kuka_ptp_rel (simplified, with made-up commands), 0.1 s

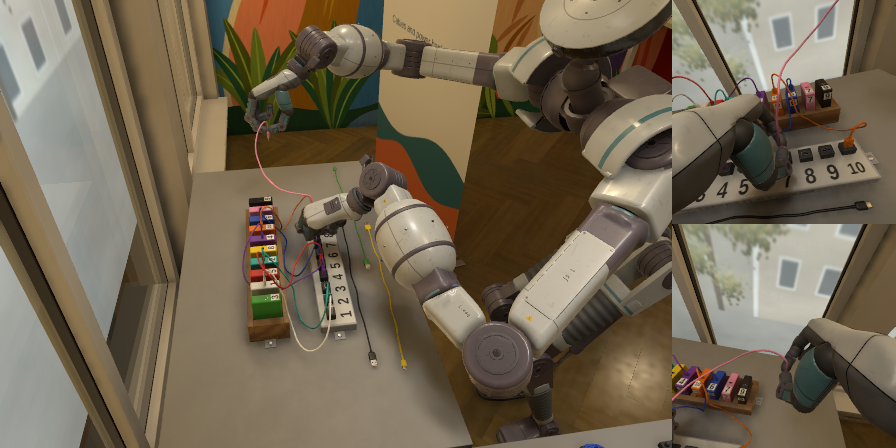R joints 99 61 -53 108 63 -69 60, 807 -276 241, 12 36 -93, 98 -17 6, 0, tips 24 46 134, 28 66 136, 8 56 79. L joints 87 30 -66 119 25 -85 90, 706 -62 58, 12 -34 -93, -98 -17 -6, 0, tips 24 -46 133, 28 -67 136, 9 -56 78. Torso joints 369. Base. Camera 811 942 880, -12 -78 -61, -99 15 0

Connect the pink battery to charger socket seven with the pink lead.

; hold
